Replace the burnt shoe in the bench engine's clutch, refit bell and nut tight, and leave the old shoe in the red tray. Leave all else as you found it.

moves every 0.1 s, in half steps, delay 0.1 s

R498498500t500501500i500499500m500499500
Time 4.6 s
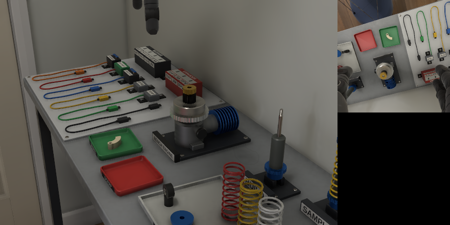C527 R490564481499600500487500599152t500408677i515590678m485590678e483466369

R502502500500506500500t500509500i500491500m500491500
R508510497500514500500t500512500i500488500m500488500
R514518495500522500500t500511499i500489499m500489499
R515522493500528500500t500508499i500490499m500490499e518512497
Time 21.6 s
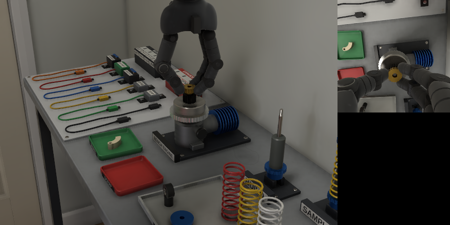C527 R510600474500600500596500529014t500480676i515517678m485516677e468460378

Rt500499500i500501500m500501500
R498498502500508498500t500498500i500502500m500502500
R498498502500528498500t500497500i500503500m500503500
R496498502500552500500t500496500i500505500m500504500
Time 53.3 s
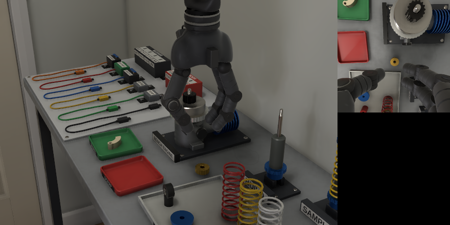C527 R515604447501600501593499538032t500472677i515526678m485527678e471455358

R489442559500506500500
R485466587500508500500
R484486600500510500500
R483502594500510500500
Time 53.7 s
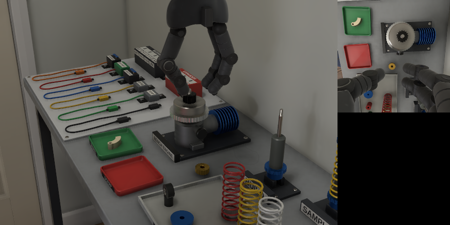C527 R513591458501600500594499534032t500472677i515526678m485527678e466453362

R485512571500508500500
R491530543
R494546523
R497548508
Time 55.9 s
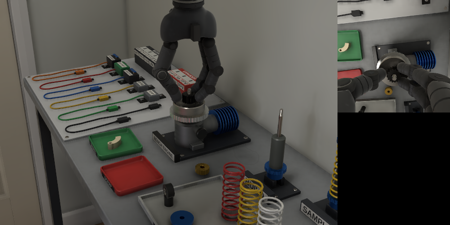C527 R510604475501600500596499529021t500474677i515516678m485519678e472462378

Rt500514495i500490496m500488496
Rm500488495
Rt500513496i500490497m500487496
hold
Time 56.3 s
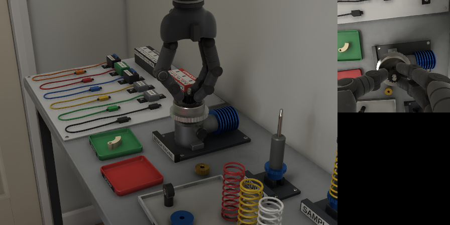C527 R510604475501600500596499529014t500478676i515514677m485516678e472462378

hold
Rt500512495m500487495
R498496500
R498488500t500513495i500490496m500486495
R496478500t500515494i500489495m500485494
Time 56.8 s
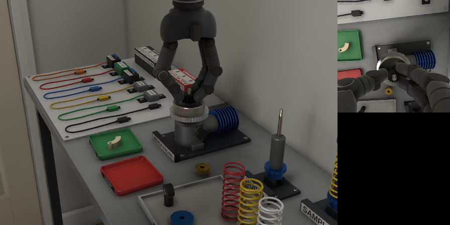C527 R510604475501600500596499529014t500478676i515513678m485516678e472462378

R496472500t500517493i500488495m500483493
R496470500t500518492i500486494m500482492
R498468500i500487494
R498464500
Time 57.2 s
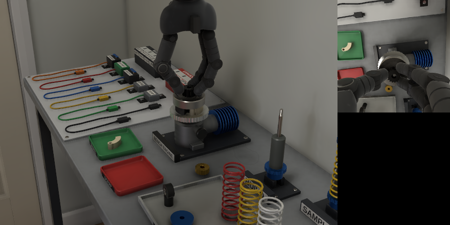C527 R510600475501600500596499529013t500479676i515513677m485516678e470460377

R500452498
R504440496
R521448484500502502500
R544470471
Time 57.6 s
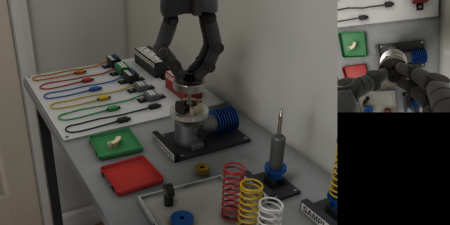C527 R511590474501600500596499529013t500479676i515513677m485516678e467457374

R573488454500502500500
R590500441
R588518441e527512486
R574540450500502500500
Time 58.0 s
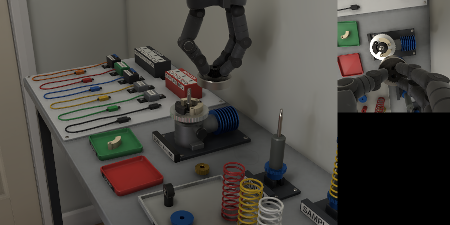C527 R522587467500600500596500528013t500479676i515513677m485516678e470457368

R550568466
R529590480
R512606493498500498500
R502606500
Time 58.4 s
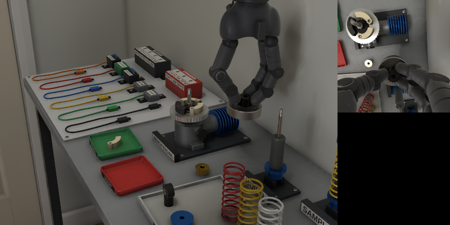C527 R537601457499600501596501527013t500479676i515513677m485516678e479463368

R496592502
R496576500
R496552500
R496530500
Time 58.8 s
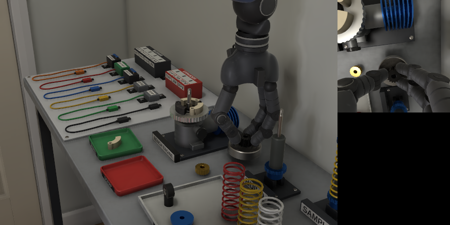C527 R538622457499600500596501527013t500479676i515513677m485516678e487471374

R498510500i500488495m500482492
hold
hold
Rt500509497i500494498m500491497
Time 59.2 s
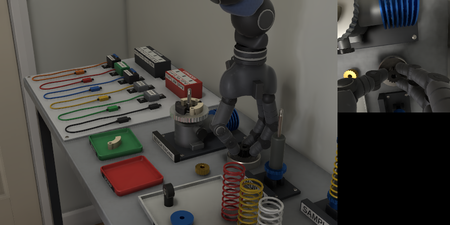C527 R537626457500600500596500527013t500479676i515513677m485516678e489473375

R498500502500502500500t500501500i500499500m500499500
Rt500499500i500502500m500501500
R498496502500502500500t500498500i500503500m500503500
R498484500t500497500i500504500m500504500
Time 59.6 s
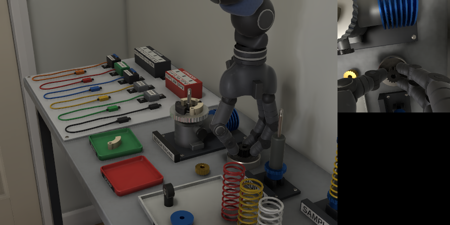C527 R537626457500600500597500526017t500476676i515514677m485517678e489473375

R498464500t500492500i500513500m500511500
R498438500t500487500i500518500m500515500
R498418500t500491500
R496408502t500497500i500508501
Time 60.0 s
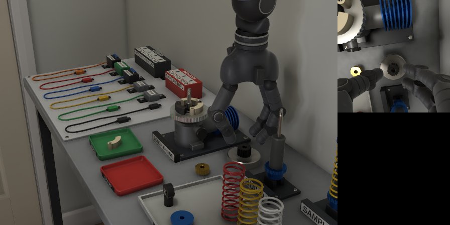C527 R537617457500600500597500525041t500466676i515528677m485529678e486470372

R492408505500506500500
R485418509500522500500
R475430516500542500500
R462448525500566500500
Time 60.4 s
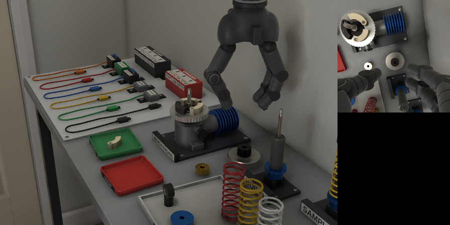C527 R535599458500600500599500514046t500465676i515534678m485534678e479463367

R450464530500584502500
R446480534500594502500e520512496
R446490534500596502500
R442496535500596502500
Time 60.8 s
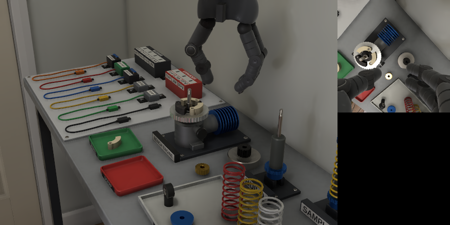C527 R526592464500600500589500454046t500465676i515533678m485534678e480463364

R444498534500596500500
R446500534500592500500
R448500532500586502500
R458498525500572502500
